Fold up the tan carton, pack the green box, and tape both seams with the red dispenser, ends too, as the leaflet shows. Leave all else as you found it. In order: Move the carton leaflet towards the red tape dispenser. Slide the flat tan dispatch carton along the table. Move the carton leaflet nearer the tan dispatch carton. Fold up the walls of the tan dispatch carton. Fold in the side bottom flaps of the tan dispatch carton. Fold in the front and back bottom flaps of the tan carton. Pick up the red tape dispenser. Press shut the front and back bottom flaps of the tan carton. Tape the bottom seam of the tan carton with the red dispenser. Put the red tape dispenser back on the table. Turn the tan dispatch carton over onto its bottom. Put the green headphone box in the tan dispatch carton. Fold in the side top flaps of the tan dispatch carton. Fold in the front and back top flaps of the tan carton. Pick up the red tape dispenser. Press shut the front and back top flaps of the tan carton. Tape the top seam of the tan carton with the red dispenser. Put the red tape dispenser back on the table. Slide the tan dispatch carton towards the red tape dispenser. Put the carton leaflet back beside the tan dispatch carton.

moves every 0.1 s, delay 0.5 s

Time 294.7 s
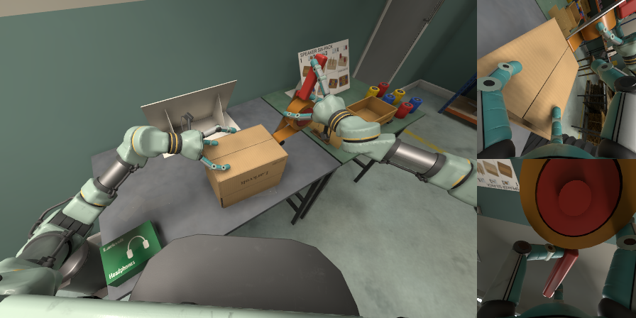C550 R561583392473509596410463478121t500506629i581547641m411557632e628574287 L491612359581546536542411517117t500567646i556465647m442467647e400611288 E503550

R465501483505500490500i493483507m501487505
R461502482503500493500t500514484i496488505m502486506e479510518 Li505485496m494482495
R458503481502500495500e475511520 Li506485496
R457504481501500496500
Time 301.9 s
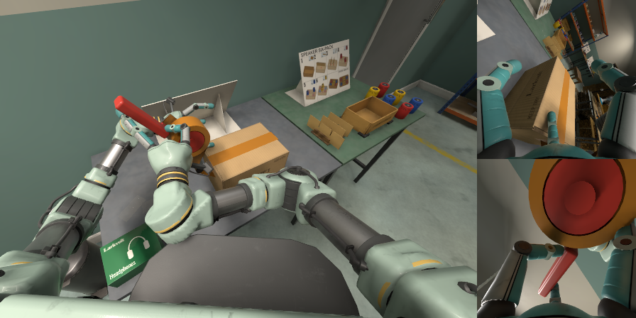C550 R461574342474494597411540479122t500505631i583549640m407549633e538597309 L475608384589525539523403511128t500567646i558466647m437449643e406608295 E503550

R547466500497501506500e519499503 L472483480m502511502e481494485
R541470500498501506500e515499502 L476486483
R527480499e511499502 L485490488
R512491498500500502500e506498502
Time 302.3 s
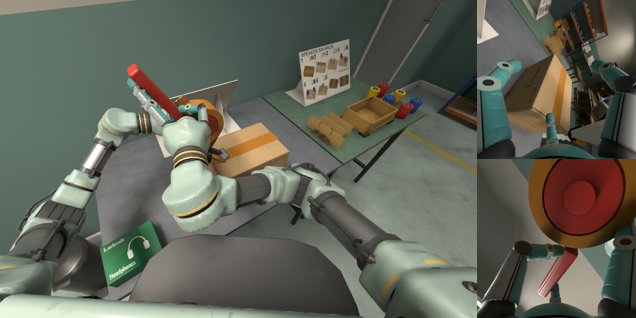C550 R474561343474496597408532477122t500505631i583549640m407549633e544596311 L467602379588526539524403510126t500567646i558466647m438451643e399606290 E503550

R503497498e503498502 Lm500501500
Re502498502
hold
hold
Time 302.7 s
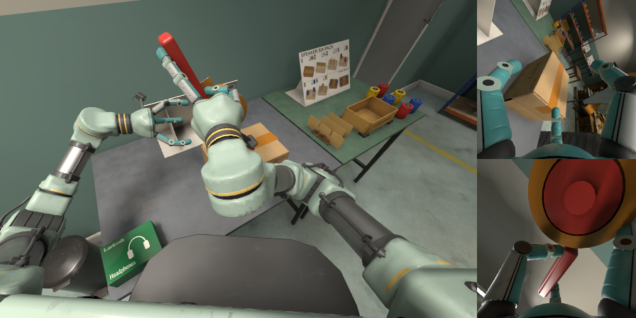C550 R489550343475498597406524476121t500505631i583549640m407549633e550597312 L457598373588526539524403510119t500567646i558466647m442465646e392604285 E503550

hold
R502498498500500501500 L502498498
hold
hold
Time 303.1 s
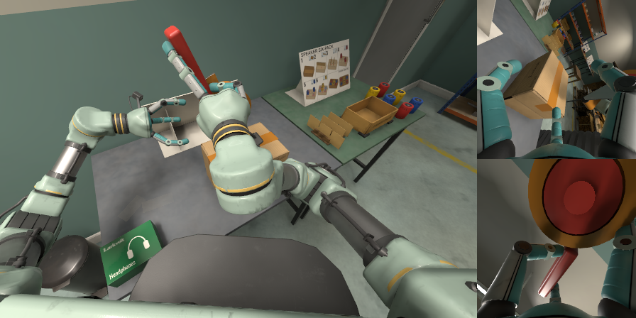C550 R491549343475498597406523476121t500505631i583549640m407549633e550597312 L456597372589526539523403510119t500567646i558466647m442466646e390603284 E503550

hold
R502497498
B501497504
B504489511
B508479521
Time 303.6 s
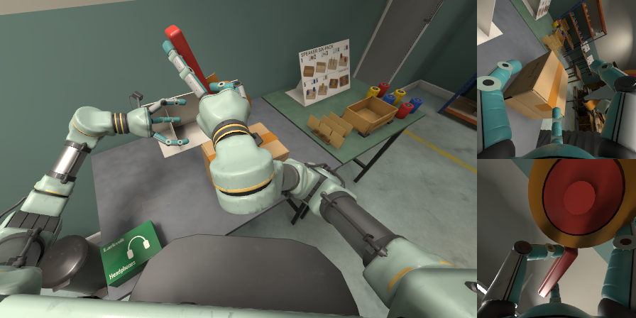C550 R491549343475498597405522476121t500505631i583549640m407549633e550597312 L457597372589526539524403510119t500567646i558466647m442466646e390603284 E503550

B512469531
B516461541
B519453549
B522447556
L500499499 B525441562
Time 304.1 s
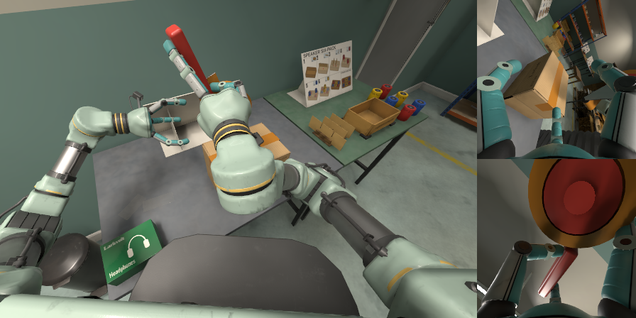C550 R491549343475498597406523476121t500505631i583549640m407549633e552597311 L457597372589525539523403510119t500567646i558466647m442466646e392603285 E503550

B528437566
B529435569
B529433571
B529433571
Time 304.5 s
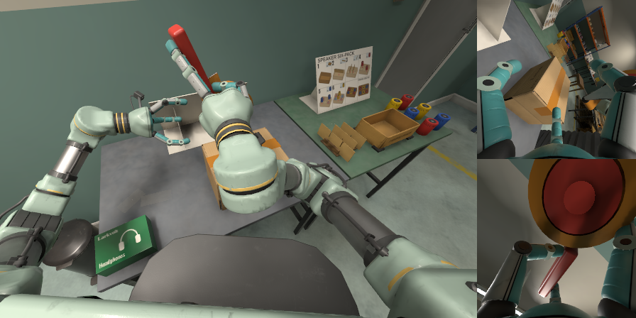C550 R492549344475498597405522476121t500505631i583549640m407549633e550597310 L457597373589526539524403510119t500567646i558466647m442466646e389603286 E503550

B529434569
R500498498 B528437566
B525441562
B523447557
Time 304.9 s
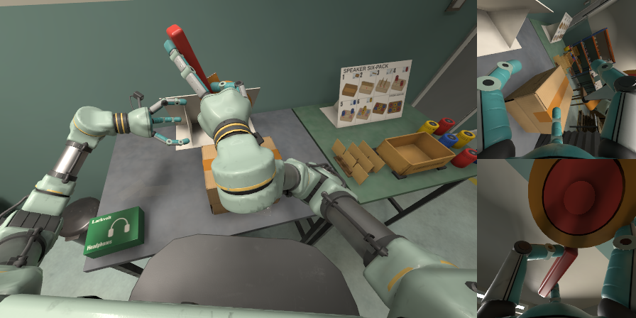C550 R491549344475498597405522476121t500505631i583548640m407549633e549597310 L457597373589526539524403510119t500567646i558466647m442466646e389603286 E503550

B520453550
B516461541
B512469532
B508478522
